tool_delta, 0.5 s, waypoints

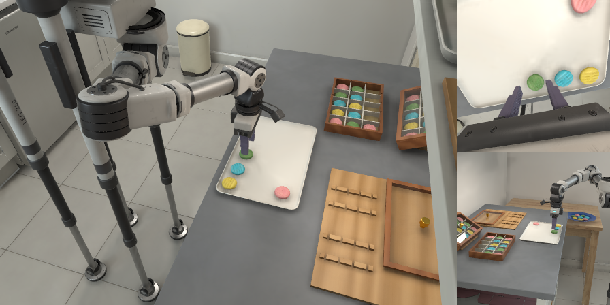R 42 708 772, 0 100 0, -31 0 -95, 49. Base. Camera 758, -1 69 72, 100 2 0

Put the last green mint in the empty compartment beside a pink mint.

R496503510500500499500 B500500500
